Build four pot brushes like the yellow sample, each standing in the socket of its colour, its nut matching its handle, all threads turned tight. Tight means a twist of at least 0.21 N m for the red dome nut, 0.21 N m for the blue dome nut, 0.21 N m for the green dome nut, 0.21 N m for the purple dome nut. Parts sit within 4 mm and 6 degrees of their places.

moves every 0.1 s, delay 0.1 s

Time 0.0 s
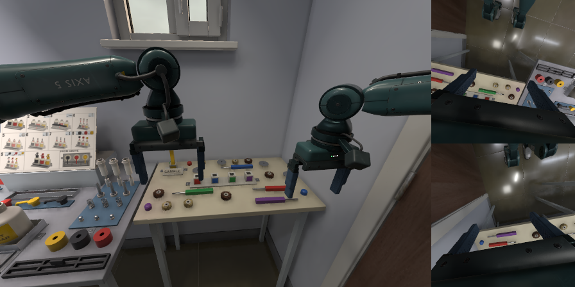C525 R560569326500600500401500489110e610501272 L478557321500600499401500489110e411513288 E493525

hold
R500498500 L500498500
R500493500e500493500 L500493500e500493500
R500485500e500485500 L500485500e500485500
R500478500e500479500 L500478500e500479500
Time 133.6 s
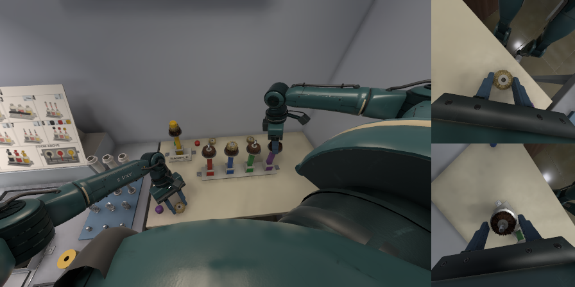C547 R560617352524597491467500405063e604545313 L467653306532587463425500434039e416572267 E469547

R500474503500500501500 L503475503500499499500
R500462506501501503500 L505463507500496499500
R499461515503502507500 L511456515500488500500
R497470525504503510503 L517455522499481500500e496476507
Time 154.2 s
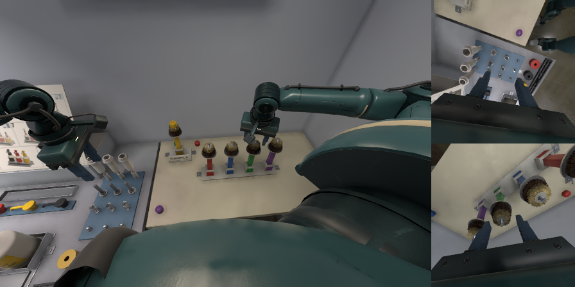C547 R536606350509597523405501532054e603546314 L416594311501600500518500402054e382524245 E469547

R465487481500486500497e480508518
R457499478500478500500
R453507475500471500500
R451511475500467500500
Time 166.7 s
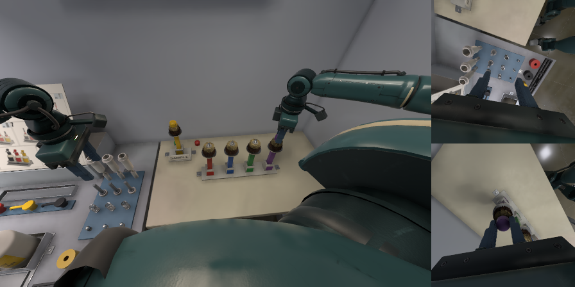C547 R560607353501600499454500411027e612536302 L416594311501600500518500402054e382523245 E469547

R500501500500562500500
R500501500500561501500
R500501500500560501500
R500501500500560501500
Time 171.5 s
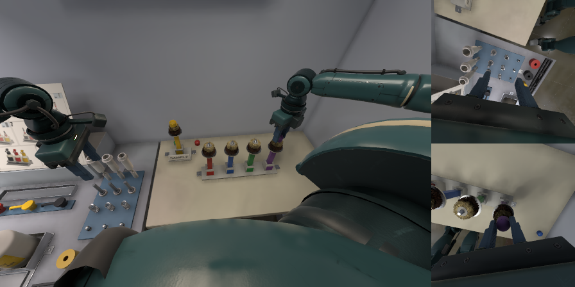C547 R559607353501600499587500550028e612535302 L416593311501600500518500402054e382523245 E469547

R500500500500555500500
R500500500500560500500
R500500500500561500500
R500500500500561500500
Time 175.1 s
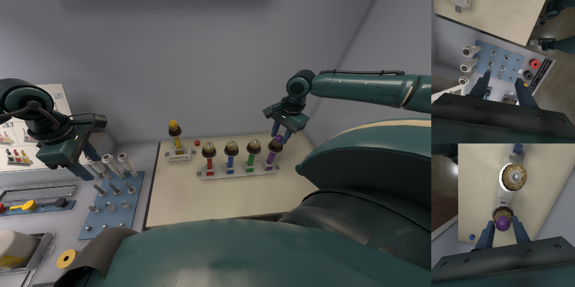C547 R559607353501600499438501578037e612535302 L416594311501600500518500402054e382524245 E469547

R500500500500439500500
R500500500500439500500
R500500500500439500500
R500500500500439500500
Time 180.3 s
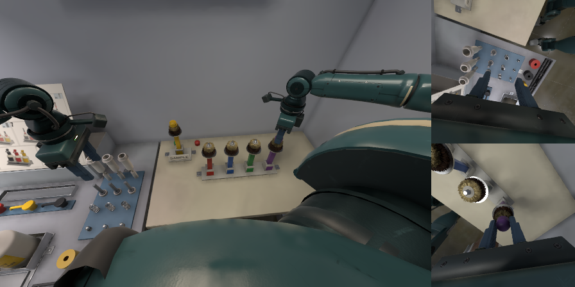C547 R559607353501600499547501588028e612535302 L416594311501600500518500402054e382524245 E469547

R500500500500486500510
R500500500500471500509
R500500500500456500500
R500500500500445500500
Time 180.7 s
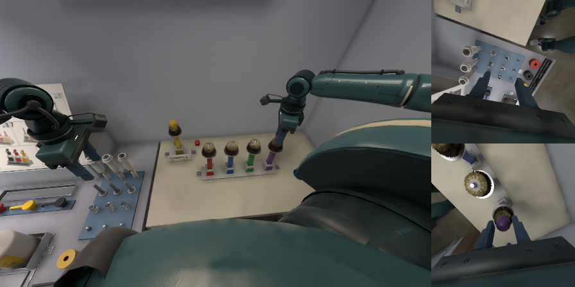C547 R559607353501600499521501598038e612535303 L416594311501600500518500402054e382524245 E469547

R500500500500440500500
R500500500500440500500
R500500500500440500500
R500500500500440500500
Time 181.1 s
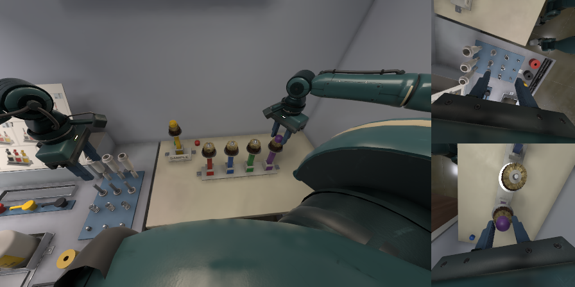C547 R559607353501600499438501578037e612534302 L416594311501600500518500402054e382524245 E469547

R500500500500440500500
R500500500500439500500
R500500500499439500500
R500500500499439500500
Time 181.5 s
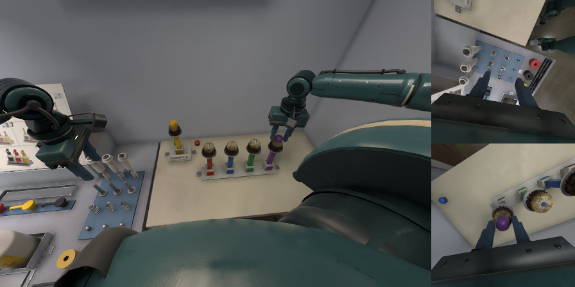C547 R560607353501600500400501501037e612534302 L416594311501600500518500402054e382524245 E469547

R500500500500439500500
R500500500500439500500
R500500500500439500500
R500500500500440500500
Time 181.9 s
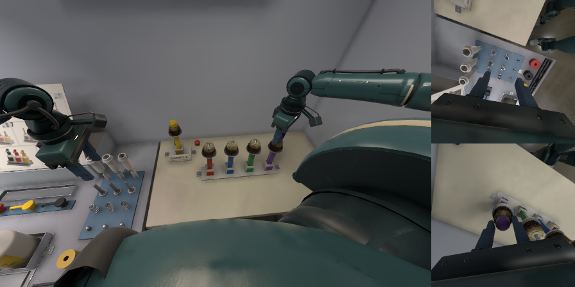C547 R560607353501600499437500422037e612534303 L416594311501600500518500402054e382524245 E469547

R500500500500440500500
R500500500500439500500
R500500500500439500500
R500500500500440500500
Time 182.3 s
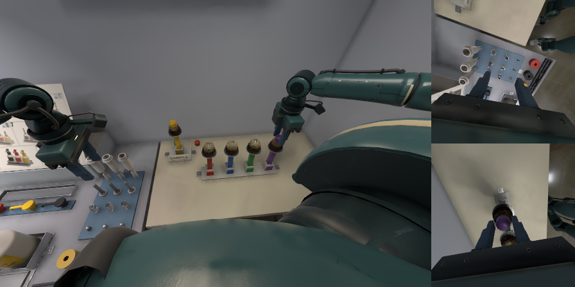C547 R560607353501600499521499402037e612534303 L416594311501600500518500402054e382524245 E469547

R500500500500440500500
R500500500500440500500
R500500500500438500500
R500500500500439500500e501502500
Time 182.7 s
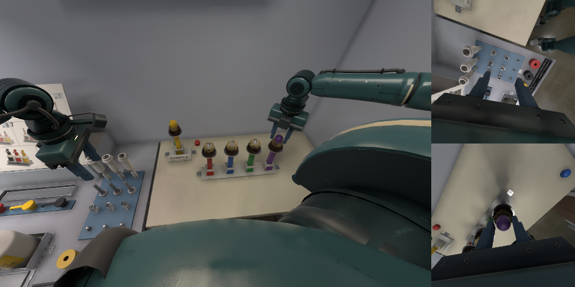C547 R560607353501600499589499454037e612534303 L416594311501600500518500402054e382524245 E469547

R500500500500439500500
R499500500500441501500
R500500500500449500500
R500500500500465500481
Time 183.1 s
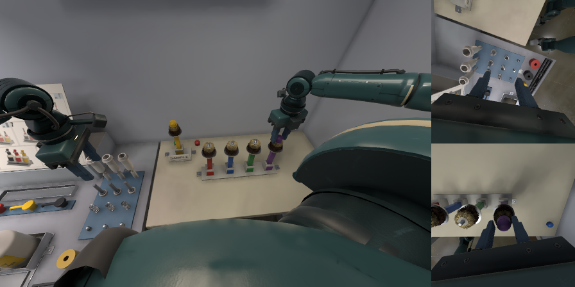C547 R559608353500600499592500539037e612534302 L416594311501600500518500402054e382524245 E469547

R500500500500493500500
R500500500500521500500
R500500500500542500500
R500500500500555500500
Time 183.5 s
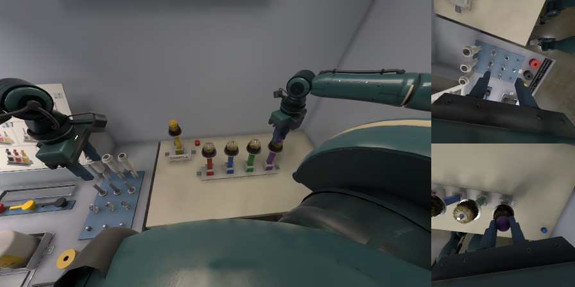C547 R559607353501600499593500538027e612534303 L416594311501600500518500402054e382524245 E469547

R500500500500561500500
R500500500500560500500
R500500500500560500500
R500500500500561500500
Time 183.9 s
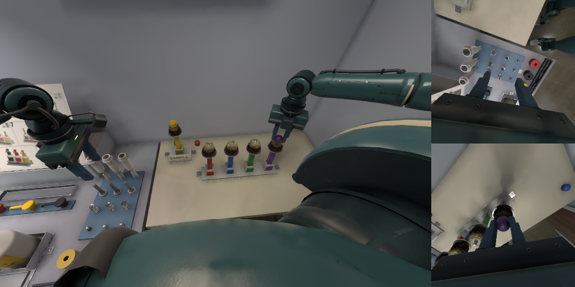C547 R560608353501600499588499453027e612534302 L416594311501600500518500402054e382524245 E469547

R500500500500562500500
R499500500500561500500
R499500500500560500500
R499500500500561501500
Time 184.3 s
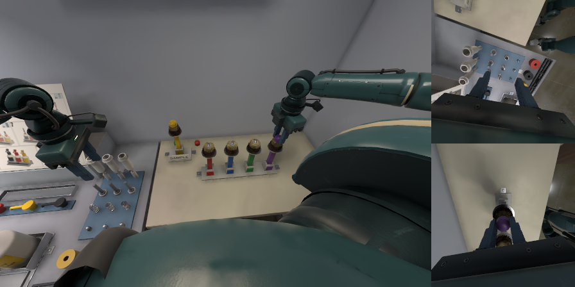C547 R560608353501600500518499402027e612534303 L416594311501600500518500402054e382524245 E469547

R500500500500561501500
R500500500500561501500e502502499
R499500500500561501500
R499500500500561501500
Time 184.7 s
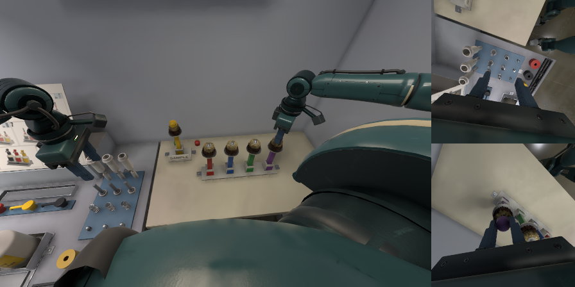C547 R560608353501600500435500424027e612534302 L416594311501600500518500402054e382524245 E469547

R499500500500561501500
R499500500500561501500
R499500500500561501500
R500500500500560501500
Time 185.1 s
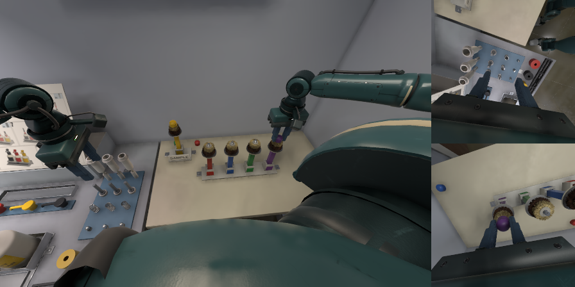C547 R560608353502600499400502504027e612534303 L416594311501600500518500402054e382524245 E469547

R500500500500561501500
R499500500500561501500
R499500500500560501500
R500500500500561501500
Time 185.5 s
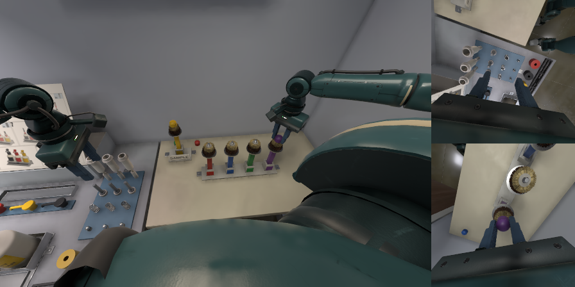C547 R559608353501600499440502580027e612534303 L416594311501600500518500402054e382524245 E469547

R500500500501561500500
R500500500500560500500
R500500500500549500500
R500500500500537500500
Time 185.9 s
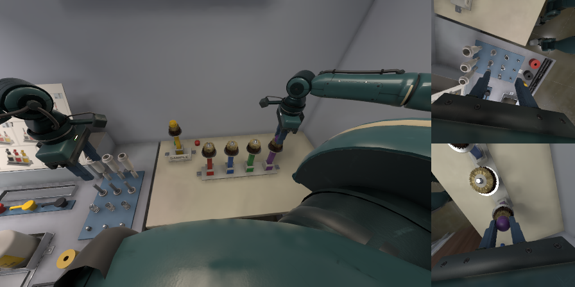C547 R560608353501600499523501597027e612534303 L416594311501600500518500402054e382524245 E469547

R500500500500521500500
hold
hold
hold
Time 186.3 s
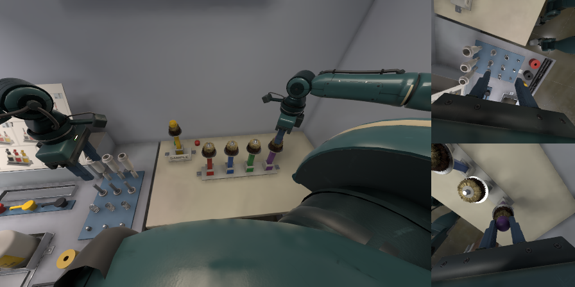C547 R560608353501600499547501588027e612534303 L416594311501600500518500402054e382524245 E469547

R500500500500487500510
R500500500500473500500
R500500500500460500500
R500500500500451500500
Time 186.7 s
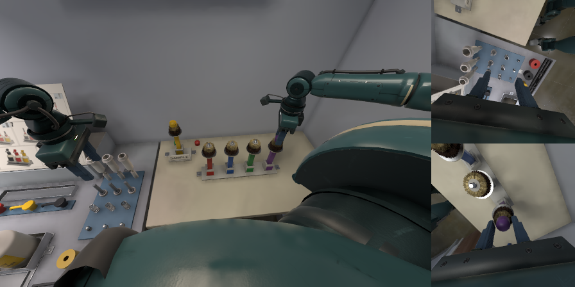C547 R560608353501600499523501597037e612534303 L416594311501600500518500402054e382524245 E469547

R500500500500445500500
R500500500500444500500
R500500500500444500500
R500500500500445500500e501502500
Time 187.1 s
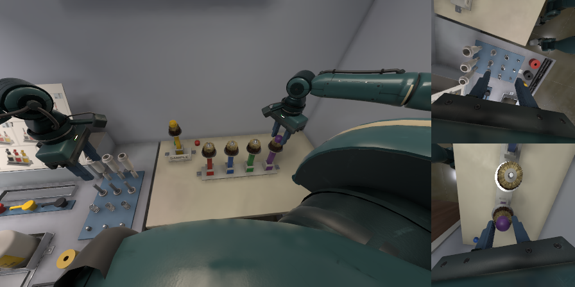C547 R560608353501600499446501584037e612534303 L416594311501600500518500402054e382524245 E469547

R500500500500445500500
R499500500500445500500
R500500500500445500500
R500500500500444500500
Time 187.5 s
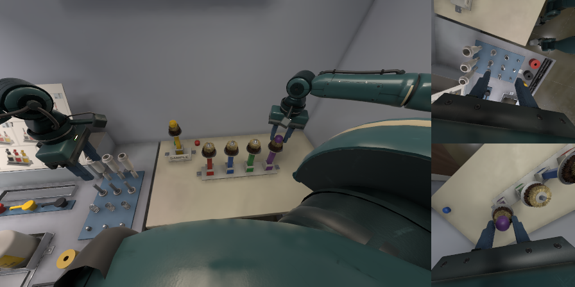C547 R559608353501600499402501519037e612534302 L416594311501600500518500402054e382524245 E469547

R500500500500445500500
R500500500500445500500
R500500500500444500500
R500500500500447500500
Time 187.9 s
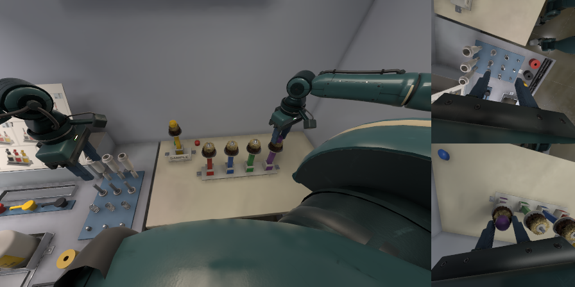C547 R559608353500600499419500441037e612534302 L416594311501600500518500402054e382524245 E469547

R500500500500455500500
R500500500500468500481
R500500500500495500500
R500500500500521500500
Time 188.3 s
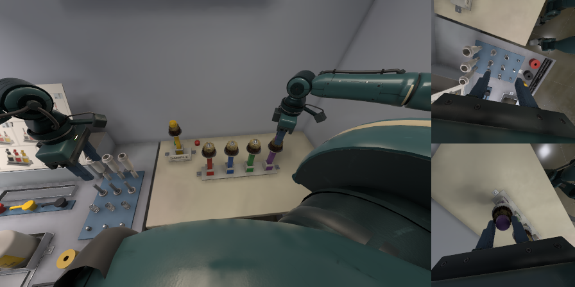C547 R559608353500600499463499407031e612534302 L416594311501600500518500402054e382524245 E469547

R500500500500542500500
R500500500500554499500
R500500500500558500500
R500500500500559500500
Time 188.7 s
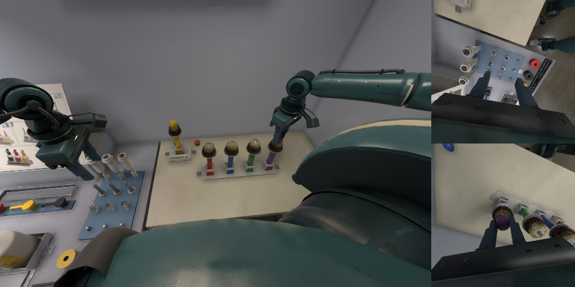C547 R559608353501600499415500448026e612534303 L416594311501600500518500402054e382524245 E469547

R500500499500560500500
R500500499499560500500e501504501
R500500500499560500500
R500500500499560500500
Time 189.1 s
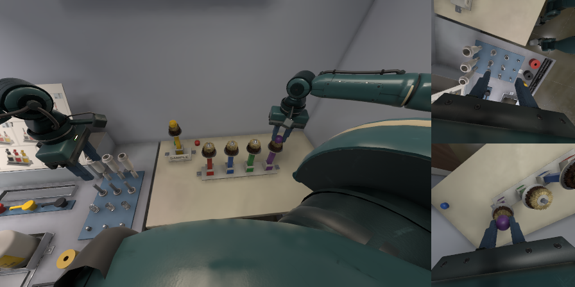C547 R560608353501600500405501532026e612534302 L416594311501600500518500402054e382524245 E469547

R500500499500560501500
R500500499500558501500
R499500500500549500500
R499500500499538500500
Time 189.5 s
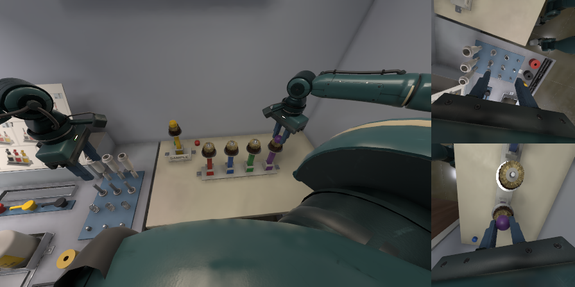C547 R560608353501600500461501592026e612534302 L416594311500600500518500402054e382524245 E469547

R499500500500522500500
hold
R499500500500503500500
hold
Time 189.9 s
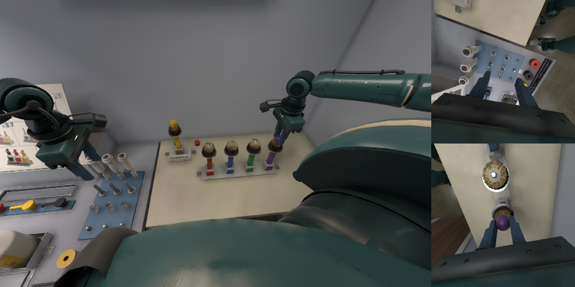C547 R560608353501600499485501599027e612534302 L416594311501600500518500402054e382524245 E469547

R499500500500502501514
hold
hold
hold
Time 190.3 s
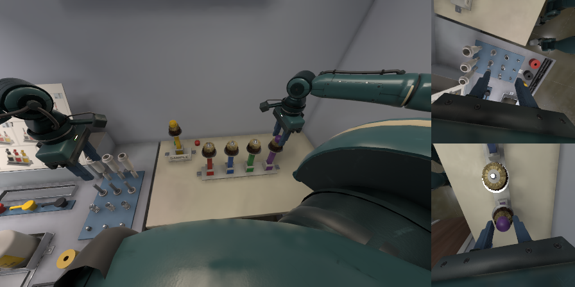C547 R559608353500600499486501599041e612534302 L416594311501600500518500402054e382524245 E469547

hold
hold
R500495500
R499489501
R495477503500498499500
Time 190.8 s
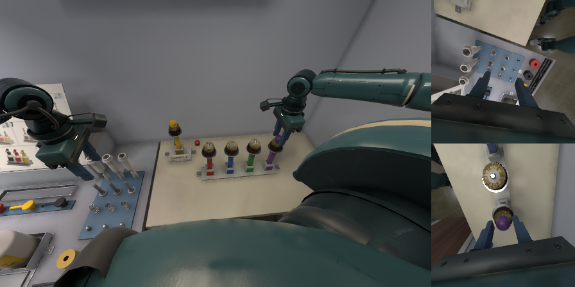C547 R559606353500600499487501599041e612534302 L416594311501600500518500402054e382524245 E469547

R489469505500495499500
R478477510500488498500
R468491515501481497511
R463504517501473496500
